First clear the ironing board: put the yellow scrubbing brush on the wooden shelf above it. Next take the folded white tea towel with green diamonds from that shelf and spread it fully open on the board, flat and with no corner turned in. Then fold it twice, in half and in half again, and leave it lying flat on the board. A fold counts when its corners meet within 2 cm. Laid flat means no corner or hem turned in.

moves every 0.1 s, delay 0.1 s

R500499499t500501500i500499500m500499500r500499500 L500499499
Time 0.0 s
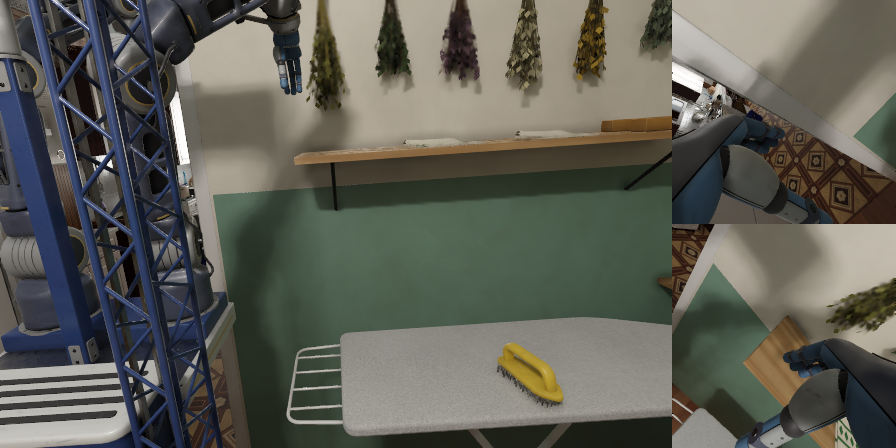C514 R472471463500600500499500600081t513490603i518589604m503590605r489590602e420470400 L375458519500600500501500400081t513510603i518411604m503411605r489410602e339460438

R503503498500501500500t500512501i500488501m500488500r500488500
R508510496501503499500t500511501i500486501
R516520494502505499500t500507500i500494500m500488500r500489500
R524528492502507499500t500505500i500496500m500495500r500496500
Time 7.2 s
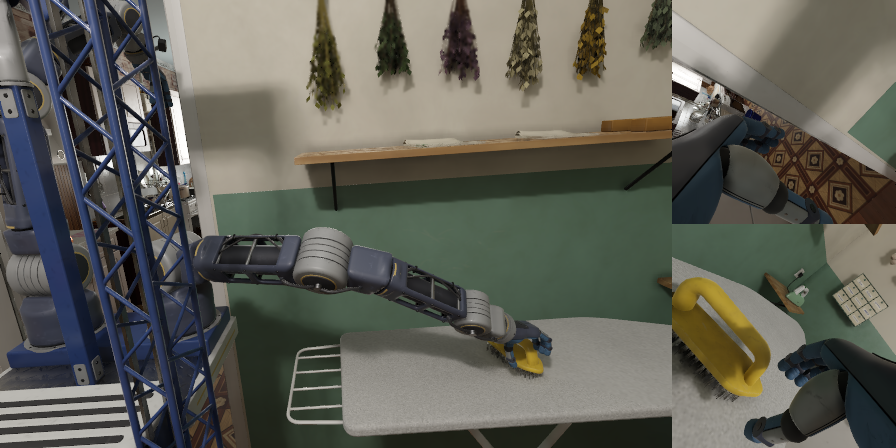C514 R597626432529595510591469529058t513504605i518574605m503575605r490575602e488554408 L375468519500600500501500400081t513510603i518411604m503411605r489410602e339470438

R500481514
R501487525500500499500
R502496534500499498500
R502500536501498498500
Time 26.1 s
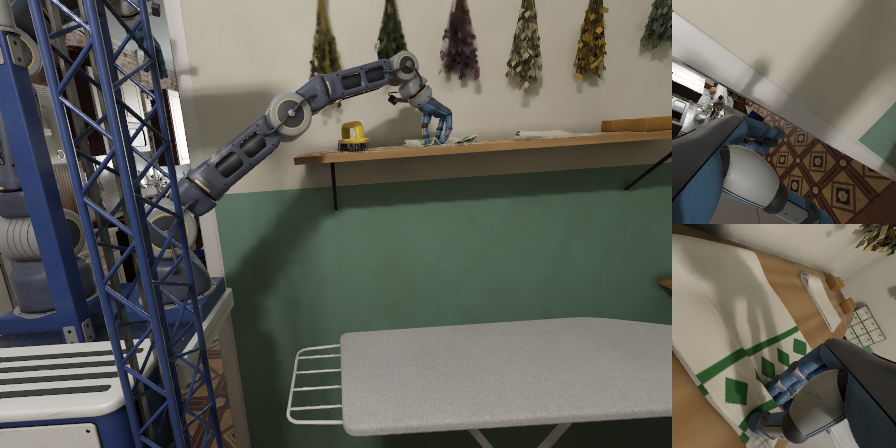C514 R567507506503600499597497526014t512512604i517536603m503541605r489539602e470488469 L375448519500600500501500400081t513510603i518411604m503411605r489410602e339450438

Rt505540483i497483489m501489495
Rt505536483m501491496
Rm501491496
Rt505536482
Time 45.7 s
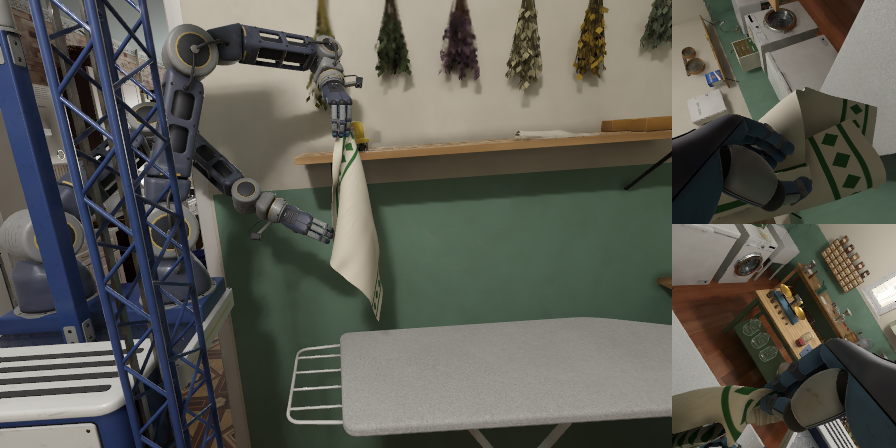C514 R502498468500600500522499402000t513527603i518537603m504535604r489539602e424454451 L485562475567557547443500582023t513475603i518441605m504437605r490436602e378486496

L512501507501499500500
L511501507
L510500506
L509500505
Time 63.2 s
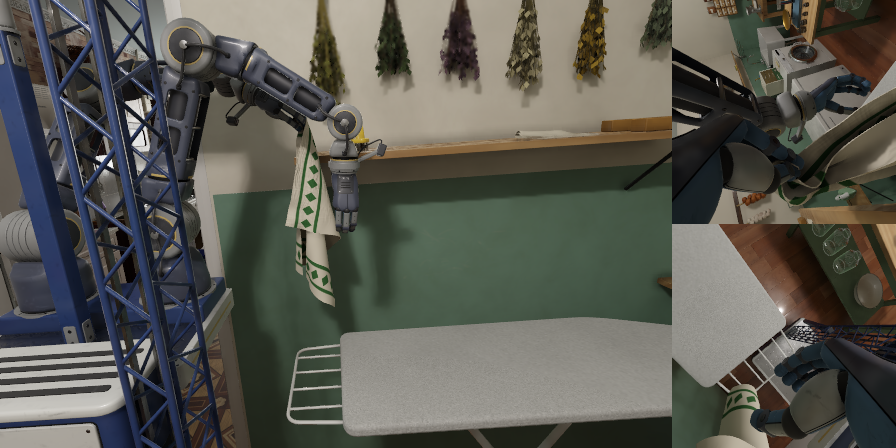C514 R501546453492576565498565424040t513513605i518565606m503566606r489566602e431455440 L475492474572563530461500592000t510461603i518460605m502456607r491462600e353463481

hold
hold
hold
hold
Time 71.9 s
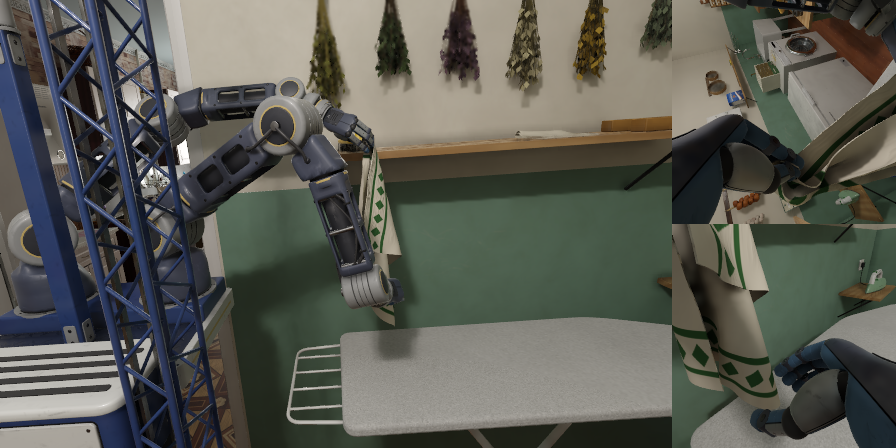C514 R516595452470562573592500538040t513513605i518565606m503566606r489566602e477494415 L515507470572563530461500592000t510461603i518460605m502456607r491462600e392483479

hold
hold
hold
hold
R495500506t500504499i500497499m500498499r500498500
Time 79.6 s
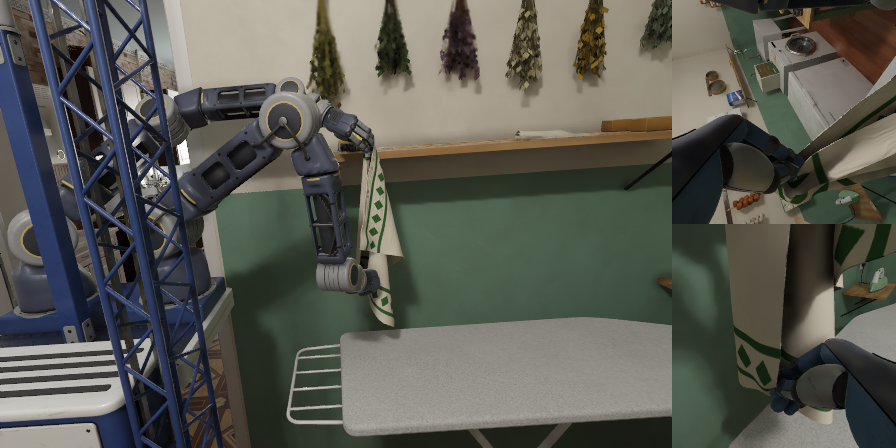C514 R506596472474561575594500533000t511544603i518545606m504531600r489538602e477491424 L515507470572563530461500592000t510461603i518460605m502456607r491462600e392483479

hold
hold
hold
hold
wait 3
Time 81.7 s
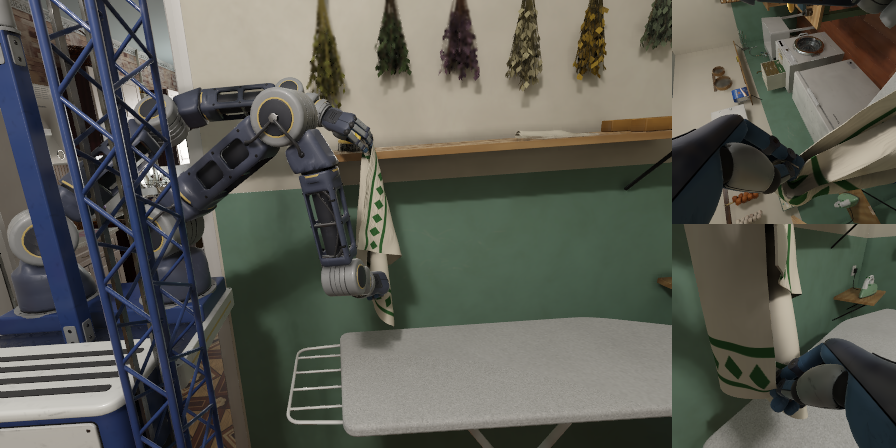C514 R512593457477564574595496532000t511544603i518545606m504531600r489538602e474490417 L513507469570566527459507591000t510461603i518460605m502456607r491462600e391483480

R519488462499501497500e499499499 L494497498494498501500
R523486465498501496500 L494498496493498501500
R527482470496501493500 L493497496491498501500
R531479476495501490500 L493497498489497502500
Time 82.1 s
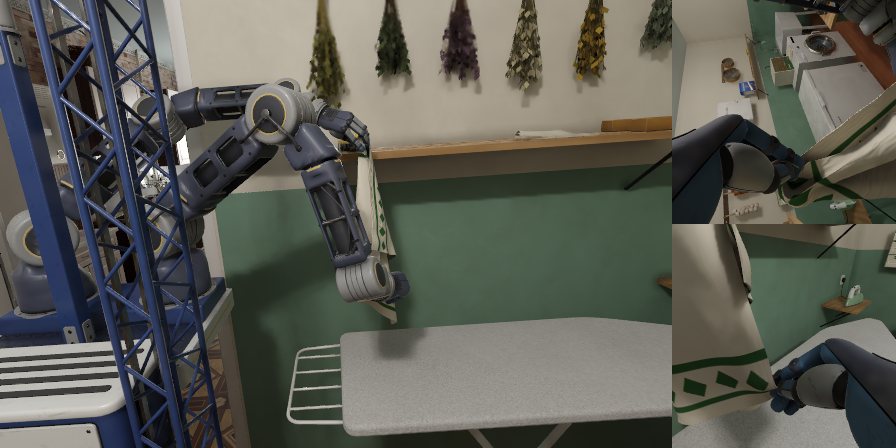C514 R521588443481567572595492532000t511544603i518545606m504531600r489538602e474489416 L512506468569569522456515589000t510461603i518460605m502456607r491462600e389482481

R533478483495501489500 L494497498489497502500
R534477486495501489500 L494496497489497502500
R535476488495501489500 L493497497489497502500
R535476490495501489500 L492497497489497501500
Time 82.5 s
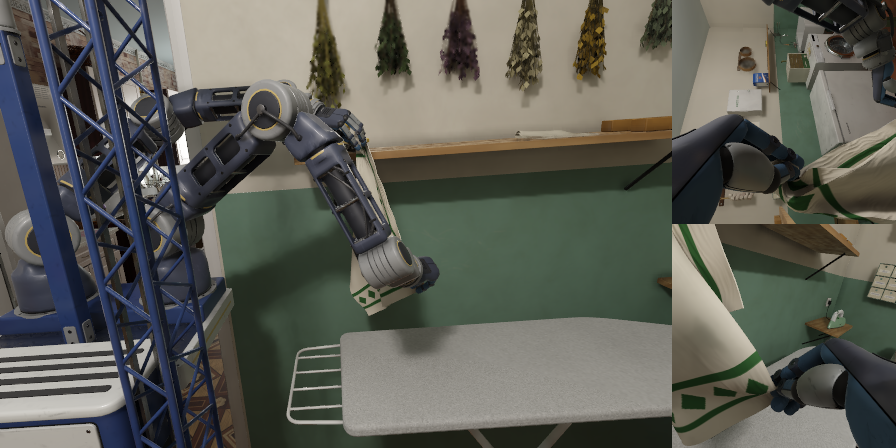C514 R537579436494574567593479532000t511545603i518545606m504531601r489538602e472488416 L509505467566574513452528583000t510461603i518460605m502457607r491462600e387482483

R535475492495501489500 L492497497489496501500
R534474494495501489500 L493497497489497502500
R532472498495501489500 L493497497489497502500
R531469503495501489500 L493497497490497501500
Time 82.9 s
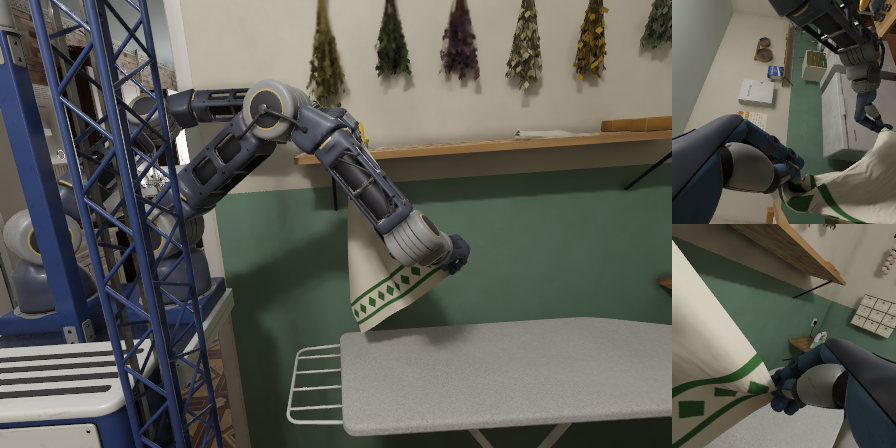C514 R553568433507579561588467533000t511546602i519545606m504531601r489538602e473487417 L506505466564577504447541574000t510461603i518460605m502457607r491462600e384481486

R528467508496501490500 L493497497490497501500
R526467512496501490500 L493497497490497502500
R524467515495501490500 L493498498491498502500
R523466517495501490500 L494497497492498501500
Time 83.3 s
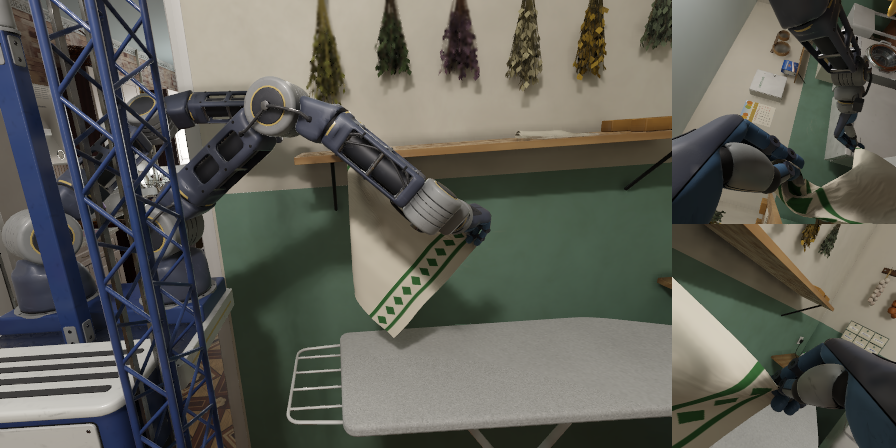C514 R567553439522581554582455535000t511552600i518539604m504532601r489538602e472485422 L504504465562578494442551564000t510461603i518460605m502457607r491462600e380481489

R522466517496501490500t508525481i498481489 L494498498491497501500
R522466517496501490500t508523482 L494497497491497501500
R520464516496501490500t508523483 L494497497491498501500
R518462516496501490500 L494497497491498501500
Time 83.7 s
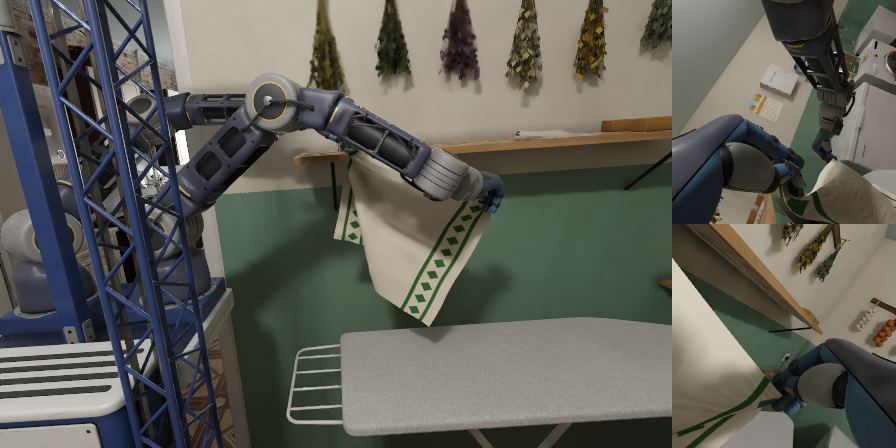C514 R577540446533580550576446537000t511554599i518538604m504532601r489538602e472483426 L502503464561578487440557556000t510461603i518460605m502457607r491462600e378481491

R515461516496501491500 L494498498491497502500
R512461516496501492500 L493498498492497502500
R509459515496501492500e494492506 L493497497492498501500
R506458514496501492500 L493497497492498501500
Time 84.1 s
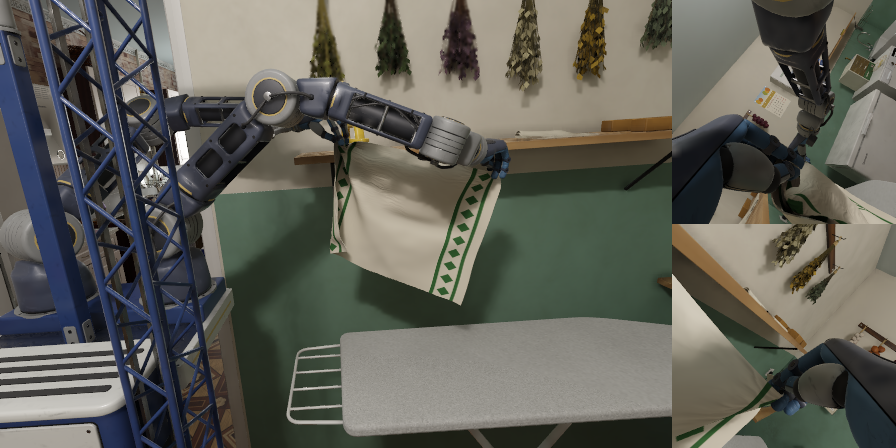C514 R584521455545578544568438540000t511554599i518538604m504532601r489538602e469480432 L499502463560577478436563544000t510461603i518460605m503457607r491462599e375482494

R505458513497501492500 L494498497492498501500
R504460514497500492500 L494498497492498501500
R503468510497500494500 L495498497494498501500
R502477507498500496500 L497498498496498501500
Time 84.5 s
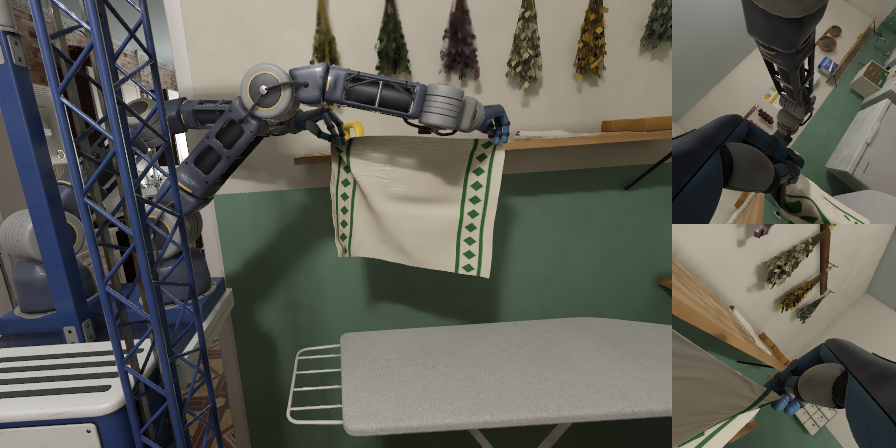C514 R586506460553575540561434543000t511554599i518538604m504532601r489538602e467477434 L497502462560575472434566536000t510461603i518459605m503457607r491462600e373483496

R501488503 L497499498498499500500
L498499498499500500500
hold
hold
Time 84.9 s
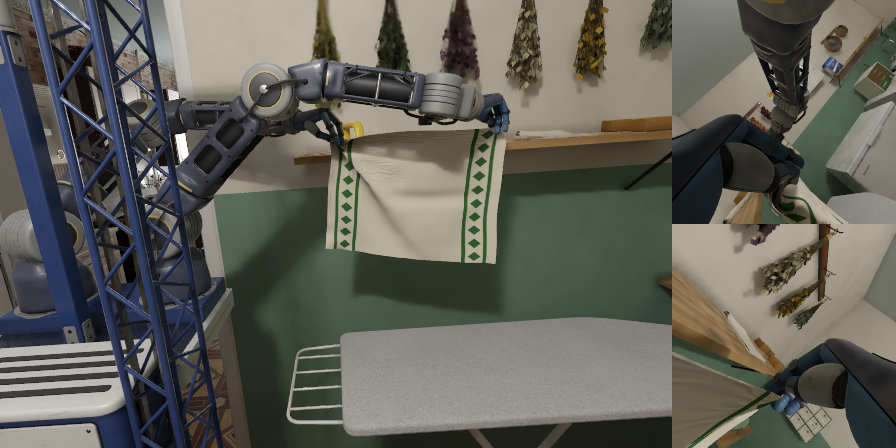C514 R587502462555574539560433544000t511554599i518538604m504532601r489538602e467477436 L497502462560574470433567533000t510460603i518459605m502457607r491462600e373483497

hold
hold
hold
hold
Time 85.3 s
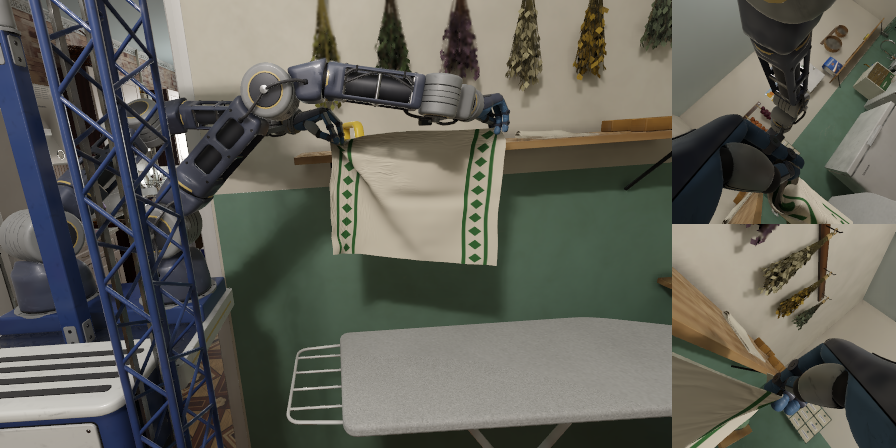C514 R587502462555574539560433543000t511554599i518538604m504532601r489538602e467477436 L497502462560574470433567533000t510460603i518459605m502457607r491462600e373483497

hold
hold
hold
hold
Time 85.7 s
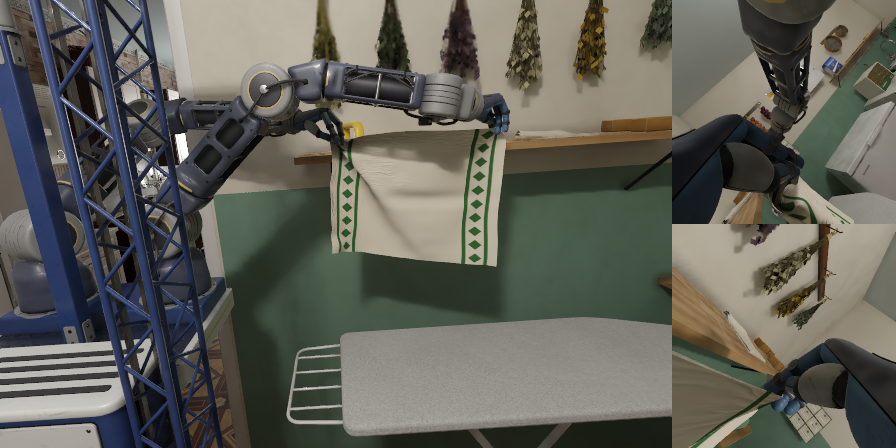C514 R587502462555574539560433543000t511554599i518538604m504532601r489538602e467477435 L497502462560574470433567533000t510460603i518459605m502457607r491462600e373483497

hold
hold
hold
hold
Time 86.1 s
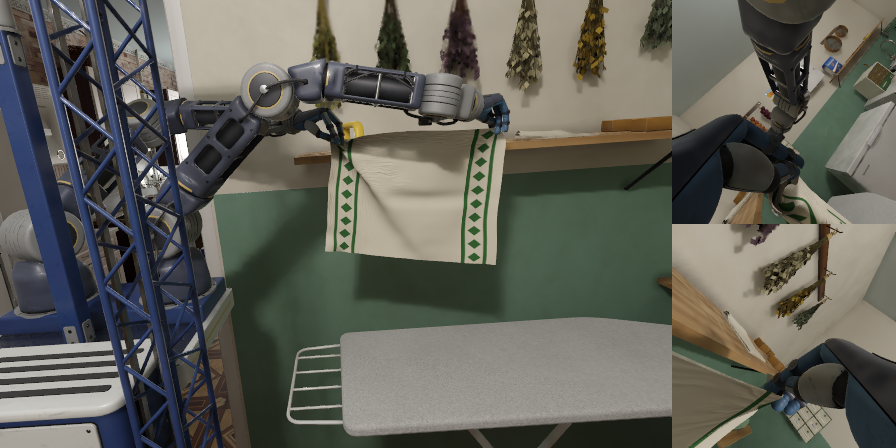C514 R587502462555574539560433543000t511554599i518538604m504532601r489538602e467477435 L497502462560574470433567533000t510460603i518459605m502457607r491462600e373483497

hold
hold
hold
hold
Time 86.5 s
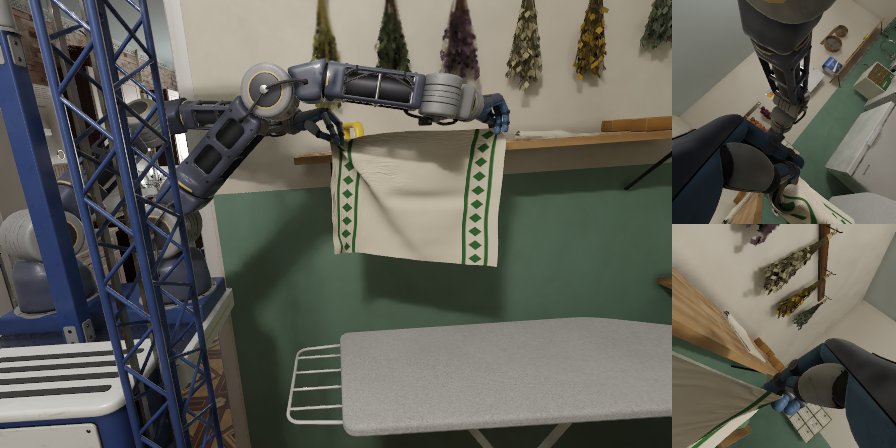C514 R587502462555574539560433543000t511554599i518538604m504532601r489538602e467477435 L497502462560574470433567533000t510460603i518459605m502457607r491462600e373483497

hold
hold
hold
hold
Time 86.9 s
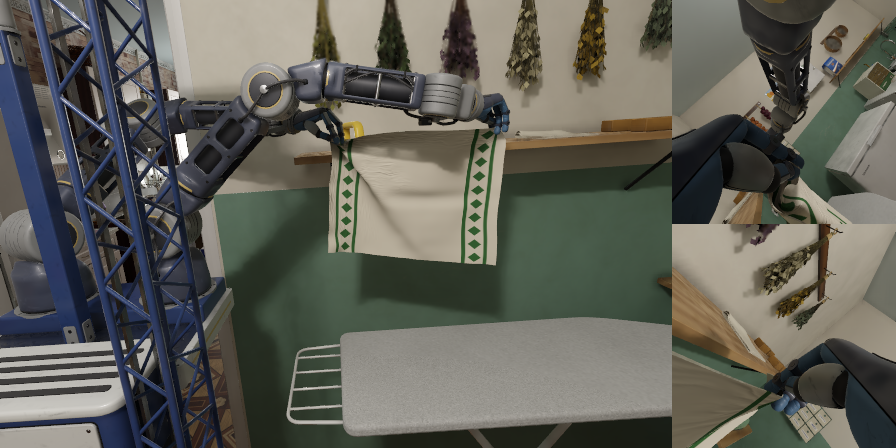C514 R587502462555574539560433543000t511554599i518538604m504532601r489538602e467477435 L497502462560574470433567533000t510460603i518459605m502457607r491462600e373483497

hold
hold
hold
hold
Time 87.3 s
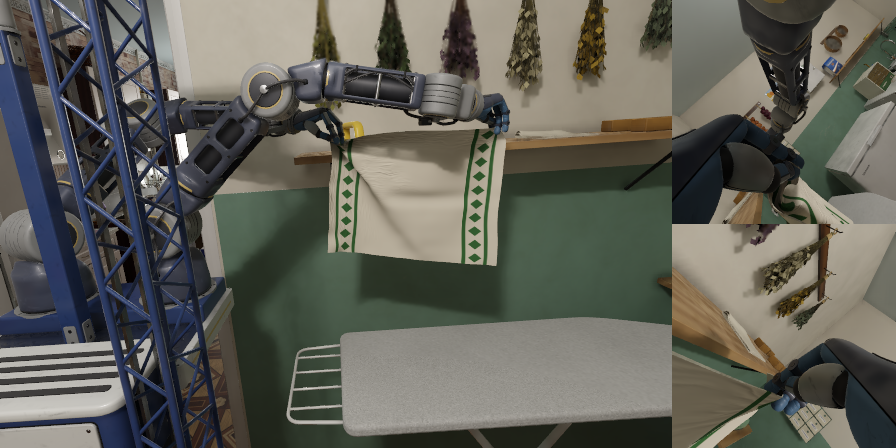C514 R587502462555574539560433543000t511554599i518538604m504532601r489538602e467477435 L497502462560574470433567533000t510460603i518459605m502457607r491462600e373483497

hold
hold
hold
hold
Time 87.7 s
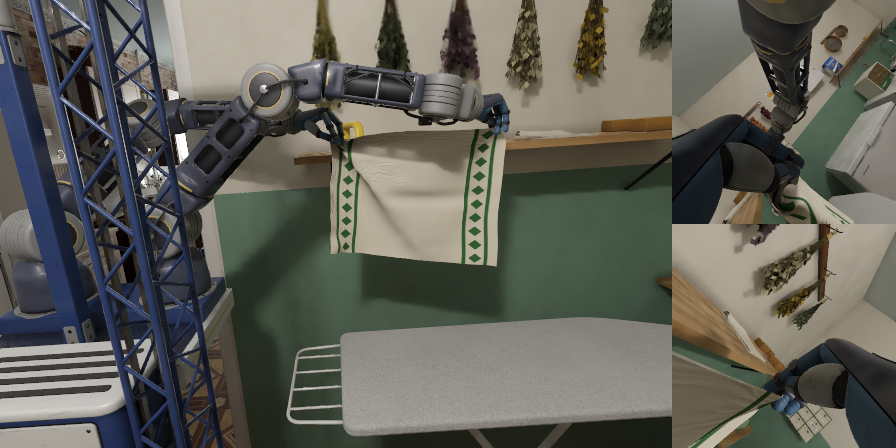C514 R587502462555574539560433543000t511554599i518538604m504532601r489538602e467477435 L497502462560574470433567533000t510460603i518459605m502457607r491462600e373483497

hold
hold
hold
hold
hold
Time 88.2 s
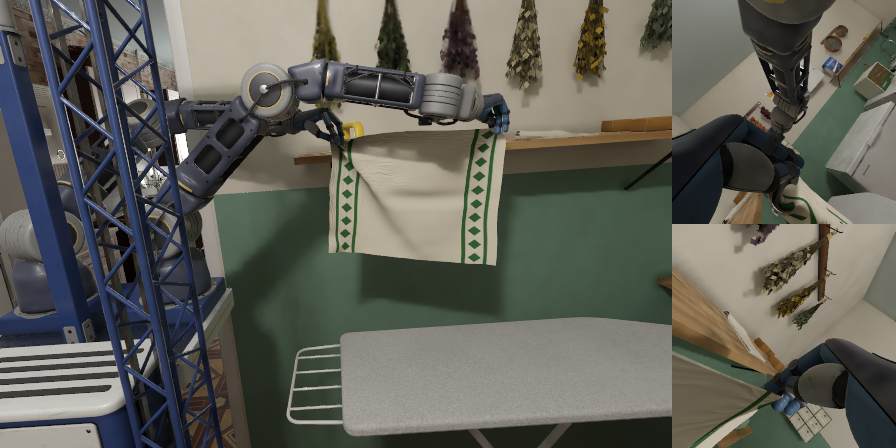C514 R587502462555574539560433543000t511554599i518538604m504532601r489538602e467477435 L497502462560574470433567533000t510460603i518459605m502457607r491462600e373483497

hold
hold
hold
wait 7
R499500498 L498501499
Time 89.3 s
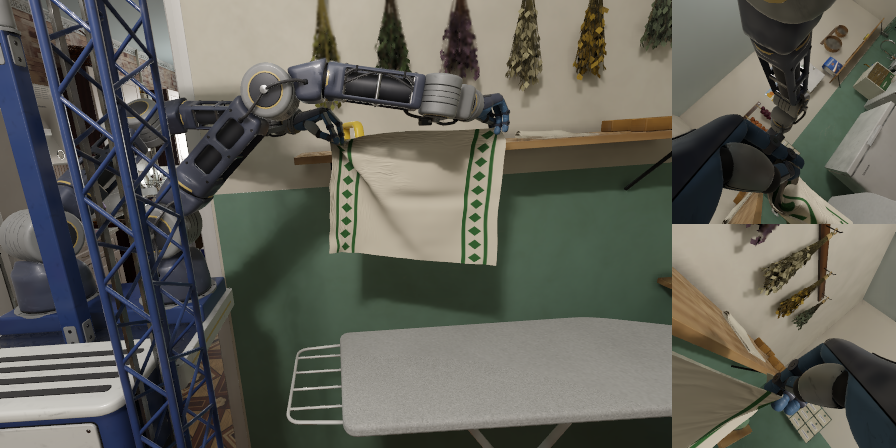C514 R587502462555574539560433543000t511554599i518538604m504532601r489538602e467477435 L497502462560574470433567533000t510460603i518459605m502457607r491462600e373483497

R499504498e499505500 L498504499e499504499
R498509499e499511500 L499509499e500510499
R498514499e499516500 L499514498e500516499
R499518498e500519500 L499518498e500519500
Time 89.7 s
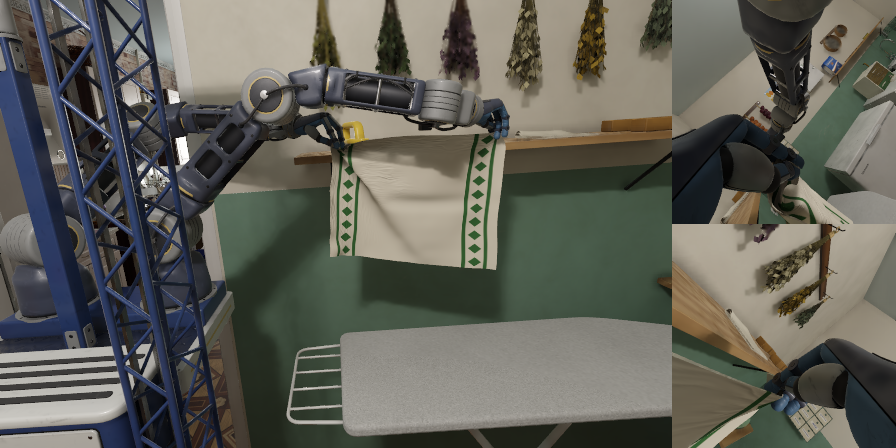C514 R587505462555574539560433543000t511554599i518538604m504532601r489538602e467479435 L497505462560574470433567533000t510460603i518459605m502457607r491462600e372485497

R499522498e500520499 L498522499e500521502
R499523499e500520499 L498523499e500522503
R499520499e500520500 L499520499e500521501
R499520498e500520500 L499520498e500521500
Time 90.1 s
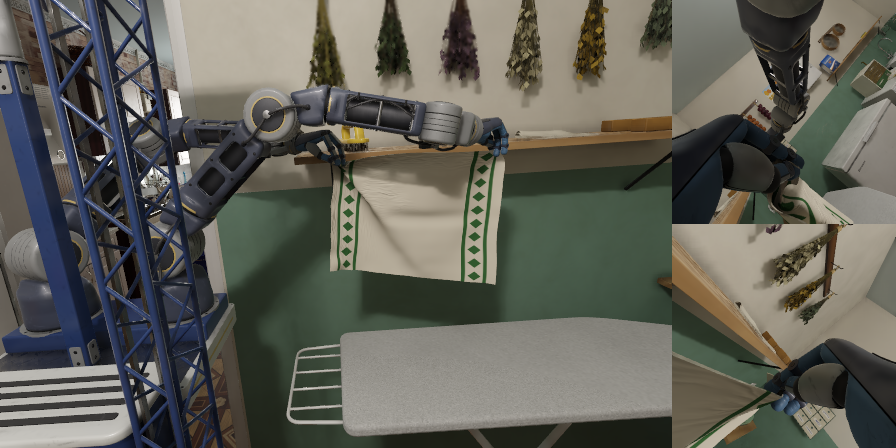C514 R587515462555574539560433543000t511554599i518538604m504532601r489538602e467488435 L497515462560574470433567533000t510460603i518459605m502457607r491462600e372494497

R498518498e499520500 L499519498e500520500
R498518499e499520500 L498519499e499520500
R499519499e500520500 L498519499e499520500
R499519498e500520500 L499518499e500519500
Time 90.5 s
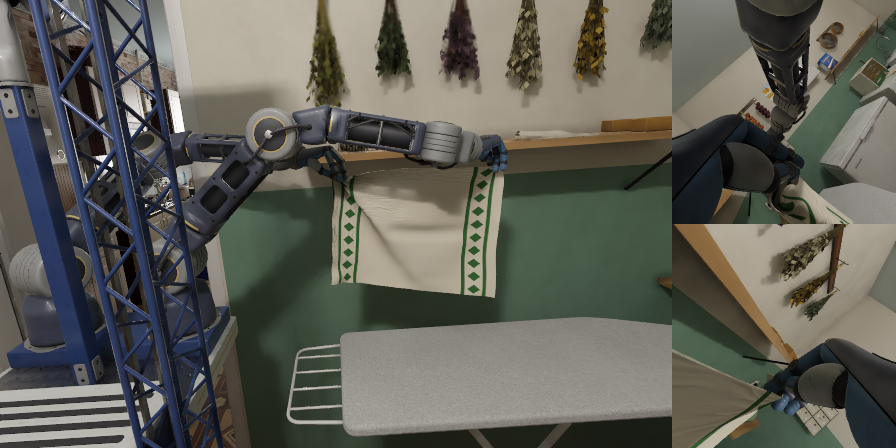C514 R587524462555574539560433543000t511554599i518538604m504532601r489538602e467497435 L497524462560574470433567533000t510460603i518459605m502457607r491462600e373503497

R499517498e500519500 L499517498e500519499
R499518499e500520500 L499519498e500520500
R499518499e500520500 L499519499e500520500
R499519498e500520500 L498519499e499520500
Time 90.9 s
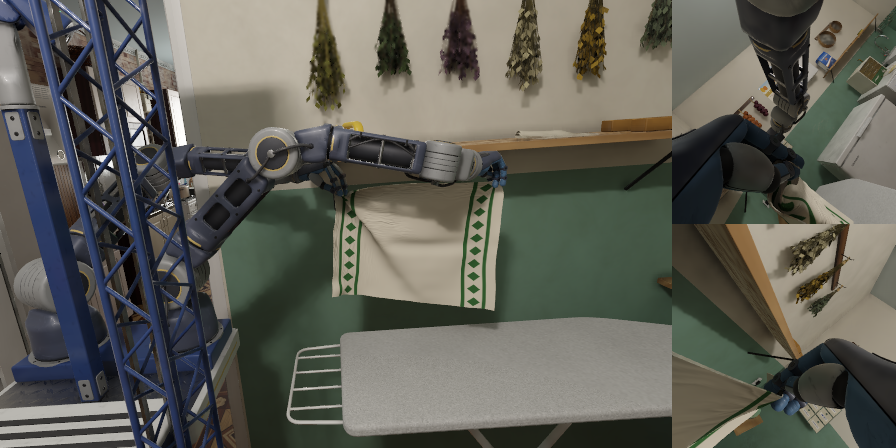C514 R587534462555574539560433543000t511554599i518538604m504532601r489538602e467508435 L497534462560574470433567533000t510460603i518459605m502457607r491462600e373514497

R499517498e499520501 L498518498e499519499
R499518499e499520501 L499518499e500520499
R499519499e499520500 L499519499e500520500
R499519499e499519500 L499519499e500520500
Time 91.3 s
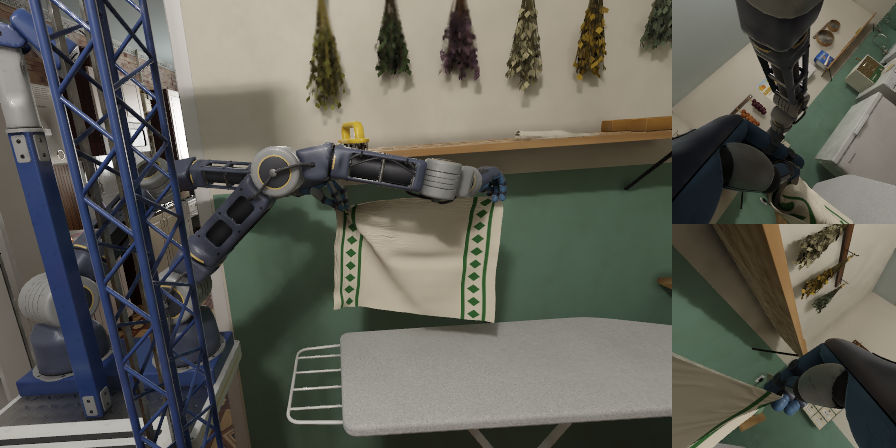C514 R587542462555574539560433543000t511554599i518538604m504532601r489538602e467514435 L497542462560574470433567533000t510460603i518459605m502457607r491462600e373521497

R499519499e500519500 L499519499e500520500
R499518499e499519500 L499519498e500520500
R499518498e499519500 L498518498e499519500
R499517498e499519500 L498517499e499518500
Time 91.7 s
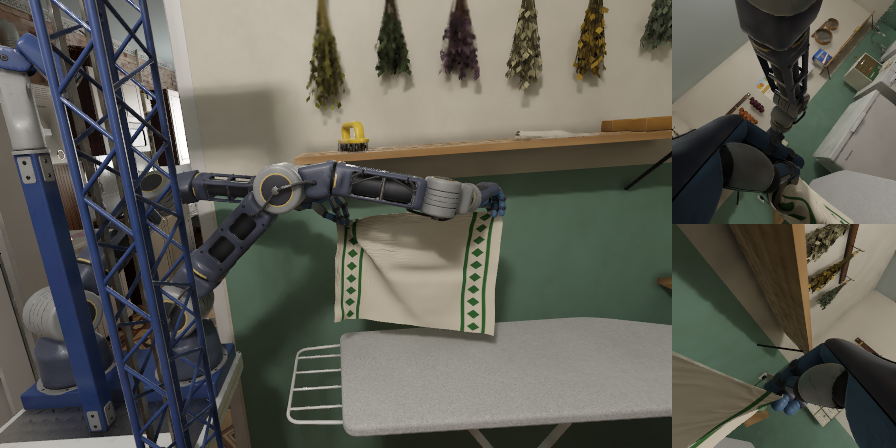C514 R587551462555574539560433543000t511554599i518538604m504532601r489538602e467523435 L497551462560574470433567533000t510460603i518459605m502457607r491462600e373530497

R498517499e499519500 L499517499e499519500
R499515499e499519500 L499515499e500518498
R499511498e499518501 L499511498e499515496
R499506498e499511501 L499506499e499509497
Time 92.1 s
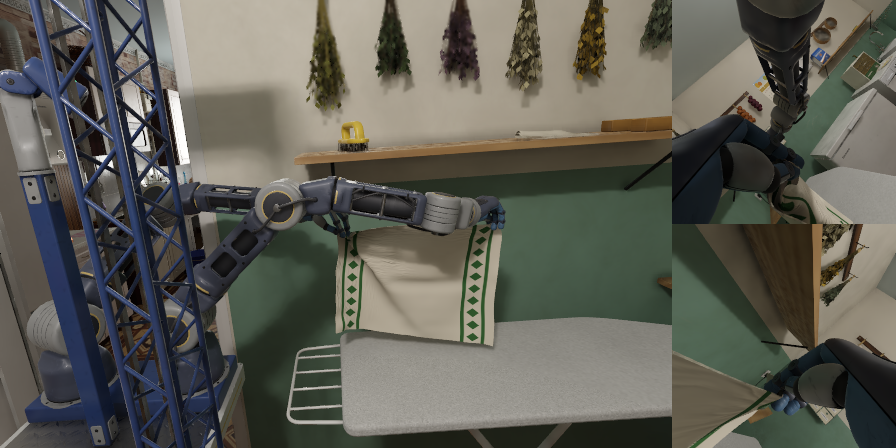C514 R587559461555574539560433543000t511554599i518538604m504532601r489538602e467533435 L497559462560574470433567533000t510460603i518459605m502457607r491462600e373539497

hold
hold
R499499499 L498500498
hold
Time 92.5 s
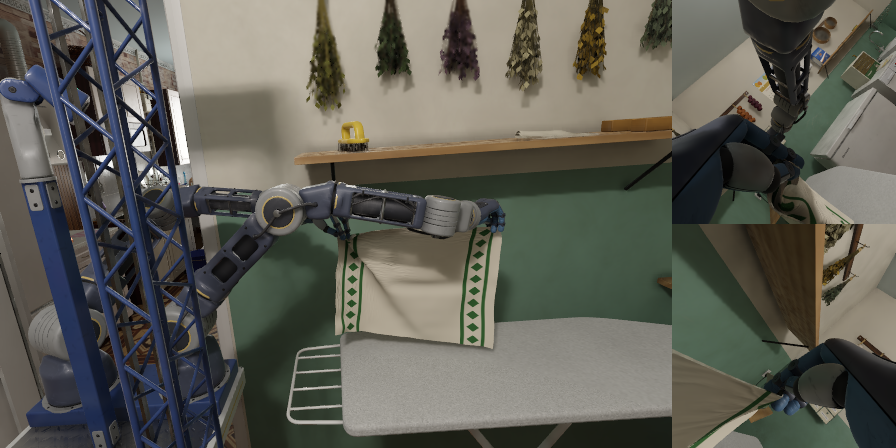C514 R587559461555574539560433543000t511554599i518538604m504532601r489538602e467534435 L497559462560574470433567533000t510460603i518459605m502457607r491462600e373540496

hold
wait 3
R500499507 L500499507
R501499517500500501500 L500499517
R502499529499500502500 L500500529
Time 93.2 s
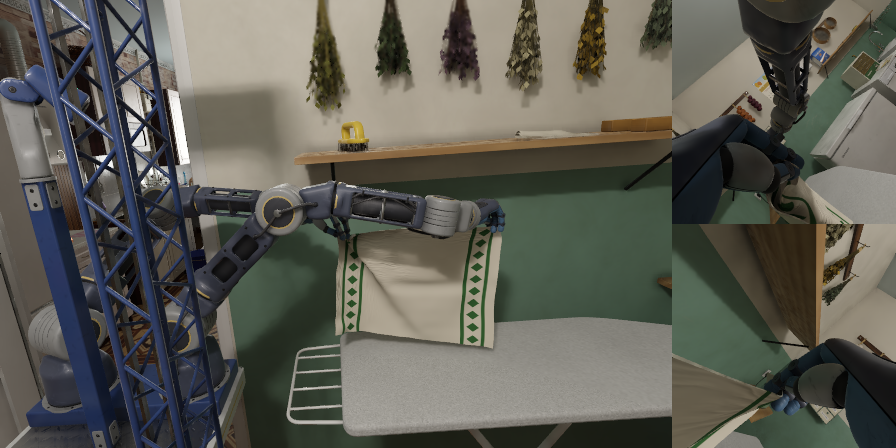C514 R587559464554574539560433543000t511554599i518538604m504532601r489538602e467535437 L497559465560574470433567533000t510460603i518459605m502457607r491462600e372541497

R503499537498501502500 L501499537
R503499542498501503500 L501500542
R503500543498500503500 L501501543
R502502543 L501502543
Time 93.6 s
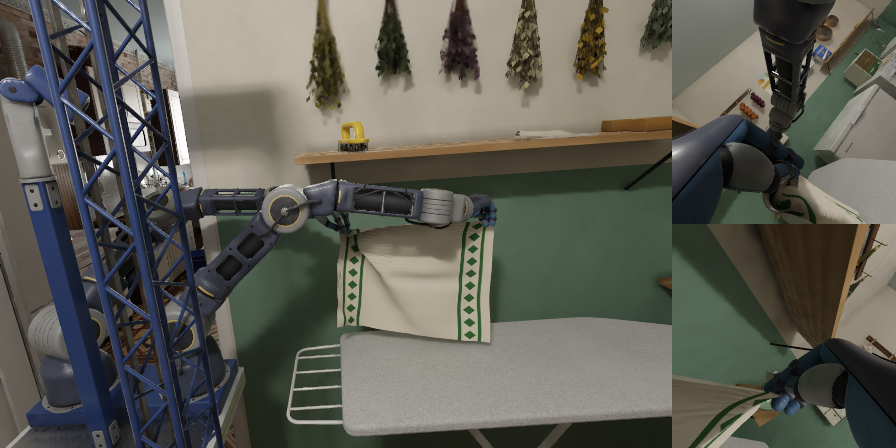C514 R588559478552577537563436544000t511554599i518538604m504532601r489538602e468536444 L498559479560574470433567533000t510460603i518459605m502457607r491462600e373544500

R502503542499500501500 L501504542
R501508540 L500509540
R500514536 L499515535
R499524520 L499524520
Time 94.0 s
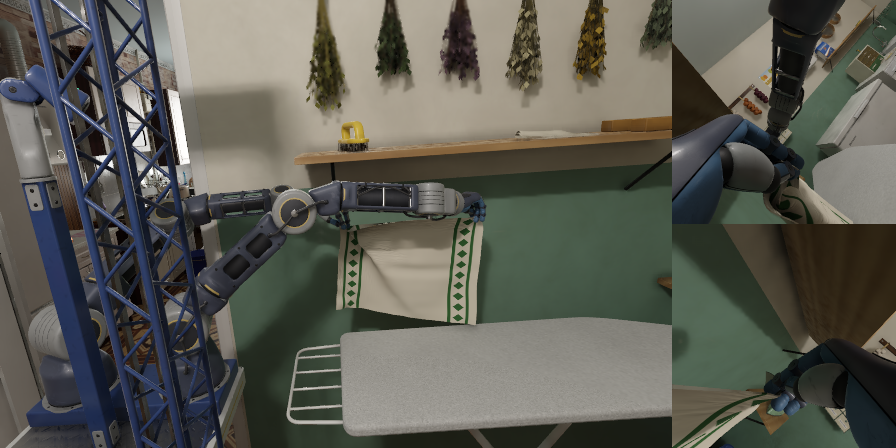C514 R589562497550579535564439546000t511554599i518538604m504532601r489538602e470540454 L498562498560574470433567533000t510460603i518459605m502457607r491462600e376551504

R499532503 L499532504
R499534488 L499533489
R498532479 L498531479501500500500
R498529473 L498529474501501501500
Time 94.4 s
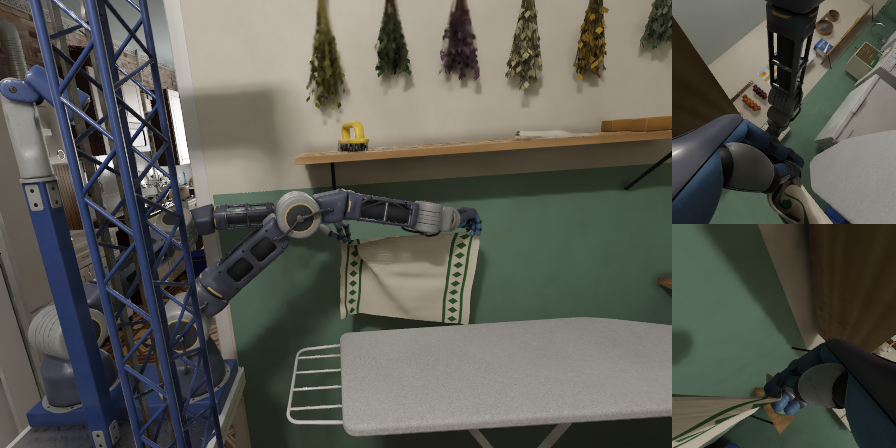C514 R589575501550579536564438546000t511554599i518538604m504532601r489538602e472542453 L498575502560574470433567533000t510460603i518459605m502457607r491462600e375558509

R499527471 L499528471501502501500
R499526471 L499527470
R499526470 L499526470500501501500
R499526469 L498525470500502502500
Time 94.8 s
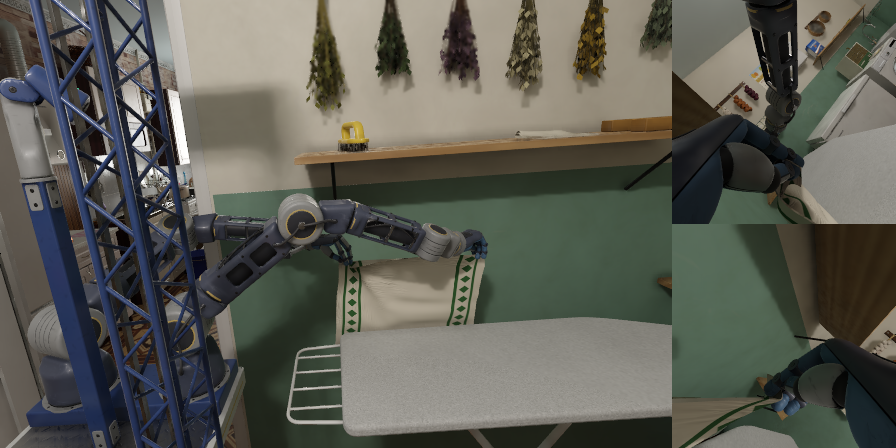C514 R589588489550579536564438546000t511554599i518538604m504532601r489538602e474543445 L498588490559575470433566535000t510460603i518460605m502457607r491462600e374563512

R499526469 L499525470501502501500
R498525470 L499525470501502501500
R498524470 L499525469
R499523471 L499524470501501501500
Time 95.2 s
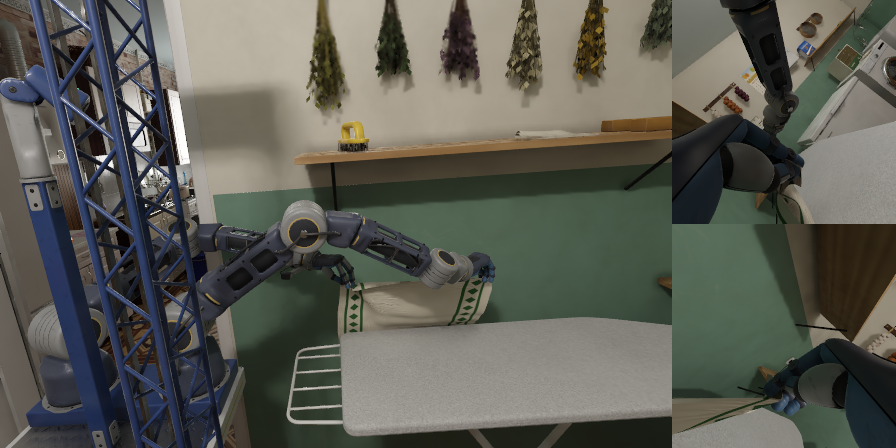C514 R589601475550579536564438546000t511554599i518538604m504532601r489538602e478547438 L498601476556577469433564538000t510460603i518460605m502457607r491462600e377569513

R499523471 L499522472501502501500
R499521472 L499521472501502501500
R499521471 L498522471500501502500
R499521471 L499521472501501501500
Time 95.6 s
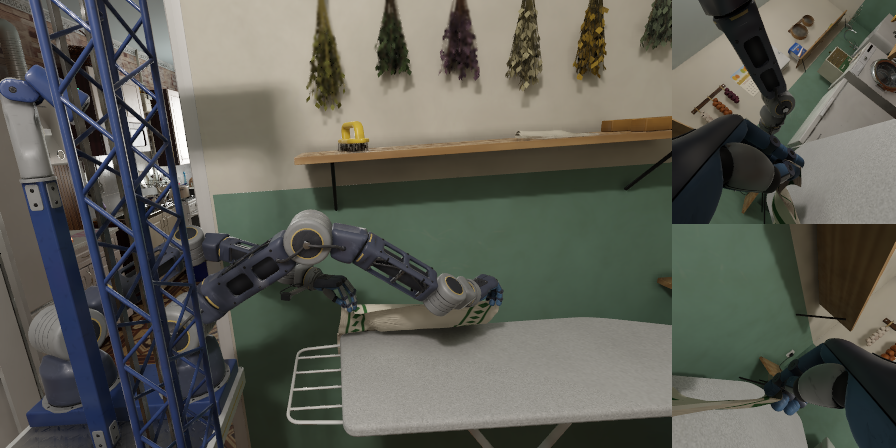C514 R589610464550579536564438546000t511554599i518538604m504532601r489538602e480551433 L498610465554578469433563540000t510460603i518460605m502457607r491462600e380573512

R499521472 L499521472501502501500
R499520472 L499521472
R498520471 L499521472501501501500
R498521471 L499520471501502501500
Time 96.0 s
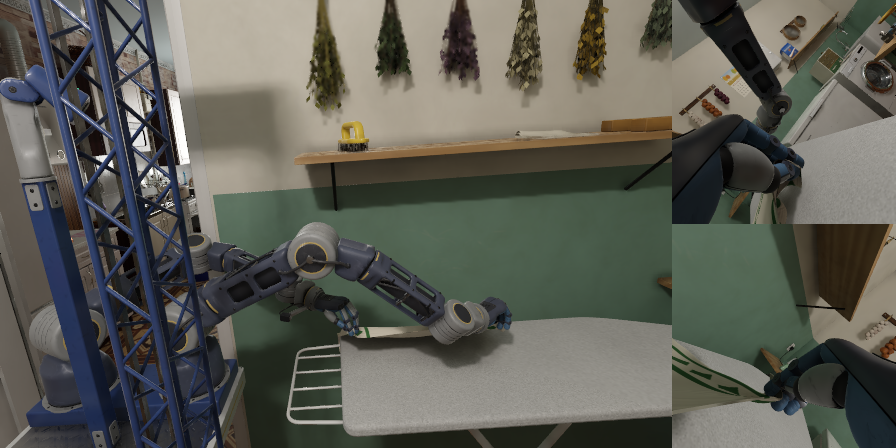C514 R589621451550579536564438546000t511554599i518538604m504532601r489538602e483558426 L499621451552579468432561542000t510460603i518460605m502457607r491462600e387581510

R499520471 L499519470501502501500
R499519471 L499518471
R499516472 L498517472500501501500
R499515472 L498516473500501501500
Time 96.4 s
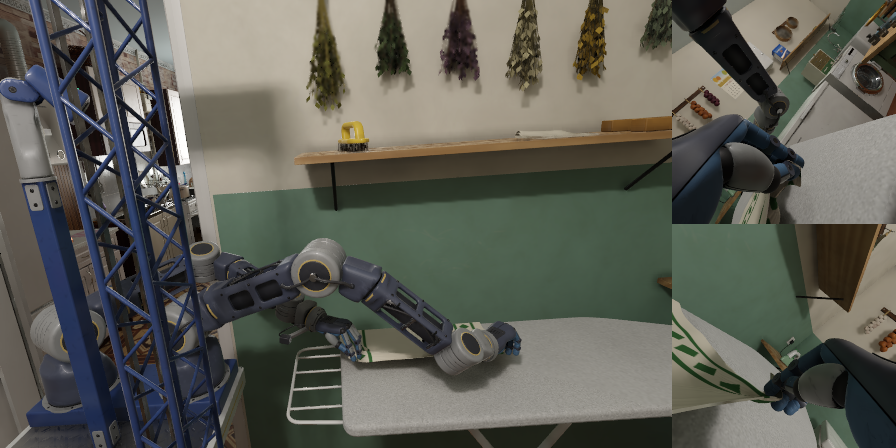C514 R589629440550579536564438546000t511554599i518538604m504532601r489538602e485564421 L499629440550580468433559544000t510460603i518460605m502457607r491462600e391585508

R499514473 L499514473501501501500
R499514472 L499514472
R499513473 L499513473501501500500e512515490
R499511476 L499511477
